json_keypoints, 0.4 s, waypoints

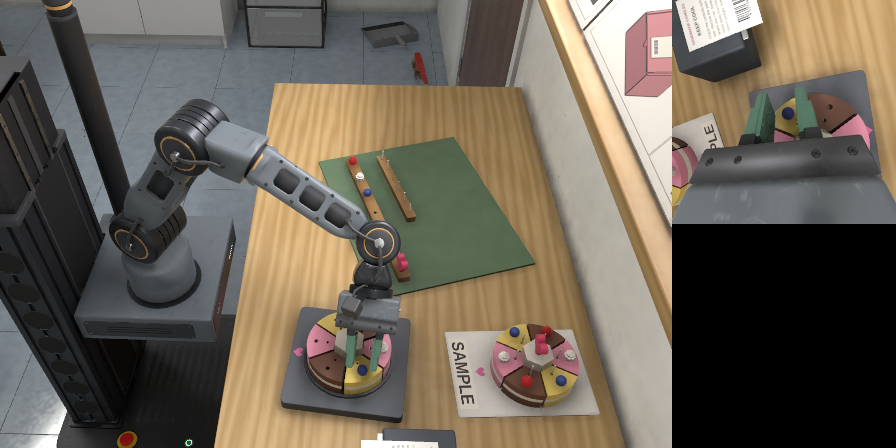R 486 -314 106, -9 -70 -71, -99 14 0, 27. Base. Camera 467 -886 1002, -3 70 -72, 100 4 0
{"arm": {"points": [497.3, -230.2, 190.4, 509.3, -317.7, 105.8, 462.9, -311.2, 105.6]}, "base": [0.0, 0.0, 0.000]}

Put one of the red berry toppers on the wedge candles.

{"arm": {"points": [502.8, -87.8, 194.8, 538.1, -169.1, 110.5, 491.7, -175.2, 110.0]}, "base": [0.1, 0.0, 0.000]}
